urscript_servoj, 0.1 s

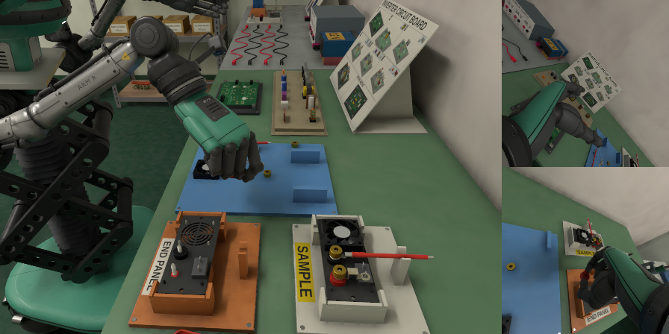R joints -8 31 30 123 13 -90 41, 383 -501 90, 1 0 -100, 61 -79 0, 6, tips 18 32 106, 18 61 108, 7 45 62, -10 43 56, -22 41 51. L joints 4 15 -23 144 6 -58 97, 448 10 267, 41 -89 -21, -89 -45 13, 96, tips 15 12 123, 21 -106 124, 4 -106 125, -13 -107 122, -28 -104 102. Torso joints 234. Camera 301 -926 399, 21 80 -56, 96 -27 -3
servoj([-0.1400, 0.5399, 0.5194, 2.1543, 0.2257, -1.5767, 0.7195]) # right
rq_move(239) # right
set_thumb([0.018, 0.032, 0.106]) # right
set_index([0.018, 0.061, 0.108]) # right
set_middle([0.007, 0.045, 0.062]) # right
set_ring([-0.010, 0.043, 0.056]) # right
set_little([-0.022, 0.041, 0.051]) # right
servoj([0.0651, 0.2569, -0.4058, 2.5063, 0.1039, -1.0098, 1.6847]) # left
rq_move(0) # left
set_thumb([0.015, 0.012, 0.123]) # left
set_index([0.021, -0.106, 0.124]) # left
set_middle([0.004, -0.106, 0.125]) # left
set_ring([-0.013, -0.107, 0.122]) # left
set_little([-0.028, -0.104, 0.102]) # left
set_torso([0.234])

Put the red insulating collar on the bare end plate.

servoj([-0.2406, 0.5020, 0.6924, 2.1560, 0.2903, -1.5282, 0.6421]) # right
rq_move(255) # right
set_thumb([0.018, 0.038, 0.104]) # right
set_index([0.019, 0.053, 0.104]) # right
set_middle([0.007, 0.045, 0.063]) # right
set_ring([-0.010, 0.044, 0.056]) # right
servoj([0.0655, 0.2565, -0.4060, 2.5062, 0.1029, -1.0105, 1.6850]) # left
